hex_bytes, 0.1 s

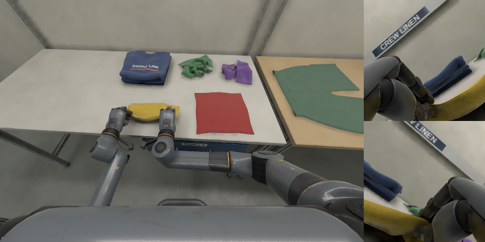R -70 526 408, 4 67 74, 5 -74 67, 0, tips 16 35 123, 24 51 125, 6 53 126, -13 48 121. L -258 527 411, 6 67 74, -4 74 -67, 0, tips 16 -36 124, 24 -52 125, 6 -50 126, -13 -48 121. Base. Head 0 55. Camera 1402, 0 82 57, 100 0 0

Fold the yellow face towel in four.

7F87A77D6833803801FFF8008008008008008008008008008008008008008617D37DB8017FBFFF800800800800800800800800800800800800800800800800800
